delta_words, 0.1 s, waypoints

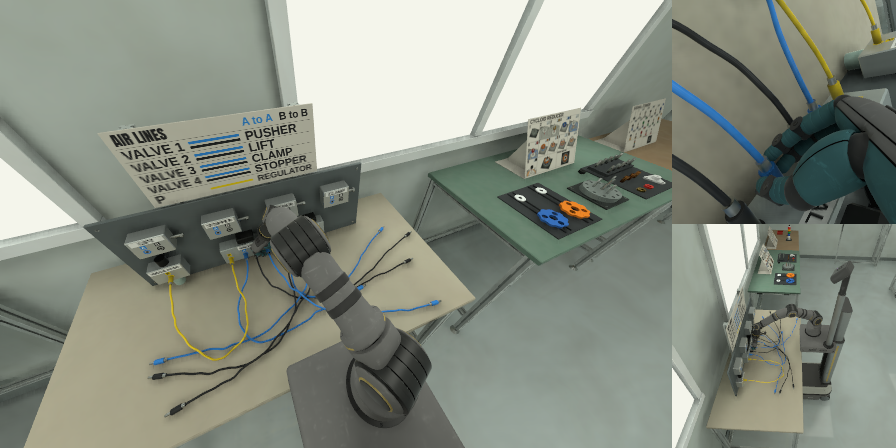R -259 678 512, 8 92 39, -90 24 -37, 12, tips 13 25 105, 20 50 106, 6 50 106. Base. Camera 758, 0 72 69, 100 0 0

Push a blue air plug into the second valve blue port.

R down 1 near 1 close 4t500502499i500498499m500499499 B500501500
